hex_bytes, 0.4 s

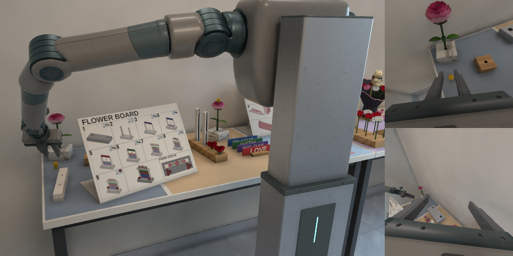R 200 100 1623, -91 35 21, 31 25 92, 128. L -564 511 1228, -12 72 68, 99 0 17, 33. Base. Camera 585, 0 31 95, 100 -1 0

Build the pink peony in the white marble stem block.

80080080080080080000073083094E7F3818800C52800800800
